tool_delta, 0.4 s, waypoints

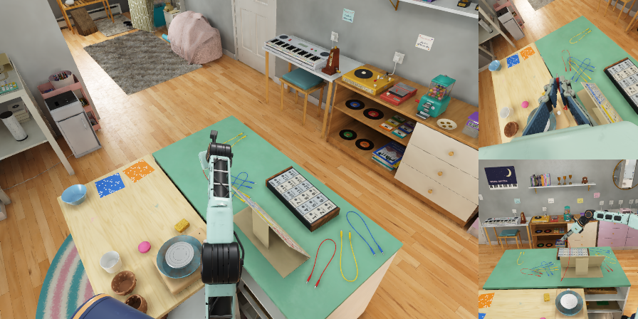R -170 844 891, -24 73 64, 94 0 35, 8. Base. Camera 1342, -4 68 73, 100 6 0

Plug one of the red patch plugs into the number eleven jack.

R520519379494502507493
